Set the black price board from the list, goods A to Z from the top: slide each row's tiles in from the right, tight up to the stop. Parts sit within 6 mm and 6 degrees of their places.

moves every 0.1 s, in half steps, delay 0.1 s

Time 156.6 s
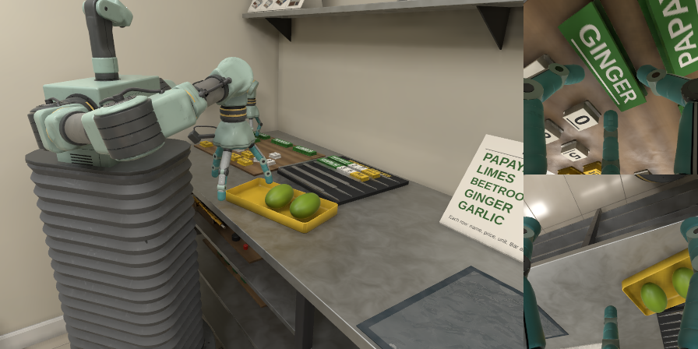C521 R481584459500600500529500596142t500418647i571541647m429541647e443537400 L480624705500600499579501561062t500539647i534481647m466480646e431564654

L496506497
hold
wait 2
Lt500491500i492504500m507504500
Lt500488500i490506500m510506500
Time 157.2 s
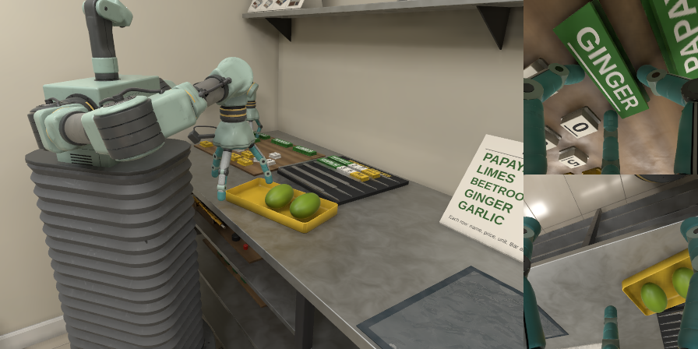C521 R481584459500600500529500596142t500418647i571541647m429541647e443537400 L480625705500600499580500561062t500539647i534481647m466480646e431564654

Lt500495500i496502500m504502500
Lt500497498i496503498m503502498
Lt500493497i493506496m507505497
Lt500490496i490508495m510507496
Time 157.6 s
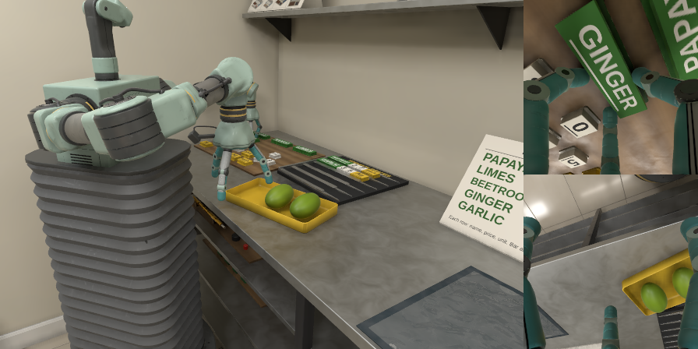C521 R481584459500600500529500596142t500418647i571541647m429541647e443537400 L480625705500600499579500561049t500533647i527483646m472483646e431564654

L496488497t500491497i492506497
L496472497t500489497i491506497m508507497
L506456486502498499500i492507498
L526442464503494501500t500489497i494507498m506507498
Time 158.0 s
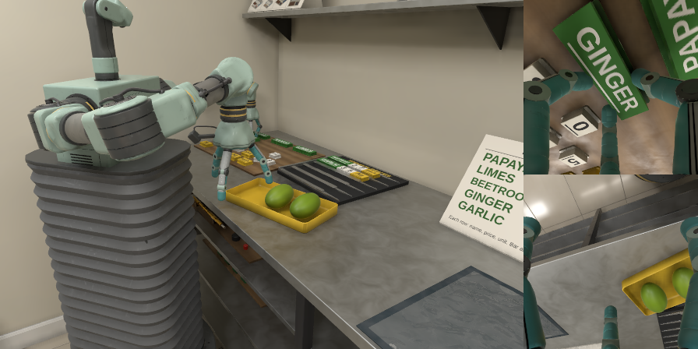C521 R481584459500600500529500596142t500418647i571541647m429541647e443537400 L480623705500600499579500561042t500532646i522485645m477484645e431563654

L553442437503488501500
L579448412501484502500
L595458395500482500500i496508498m505507498
L602466387500482500500
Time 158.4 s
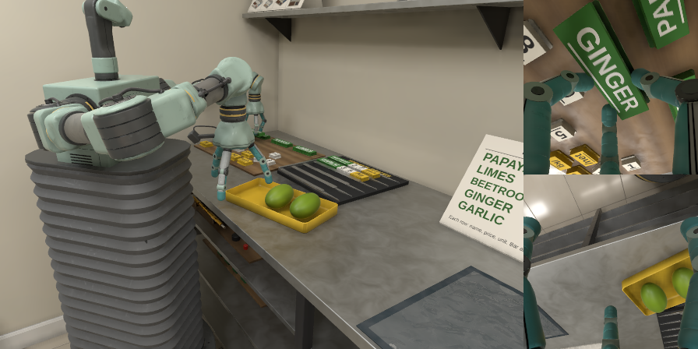C521 R481584459500600500529500596142t500418647i571541647m429541647e443537400 L490614695500600501575500566041t500532646i522485645m477485645e433561654

L603472385499482498500
L602476387499484498500
L601478385499486498500i496509497m504508498
L604480386499486498500
